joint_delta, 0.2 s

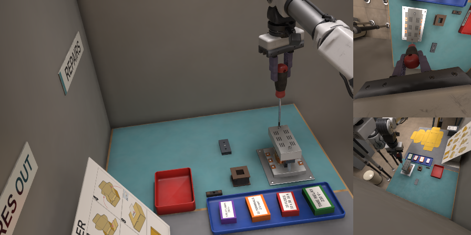R joints -47 115 62 118 -126 -100 -10, 565 -129 283, 0 0 -100, 95 33 0, 31. Torso joints 620. Base. Camera 846 821 785, 2 -85 -53, -99 6 -13

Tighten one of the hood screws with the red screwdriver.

R491514504502492515188491 B500500500
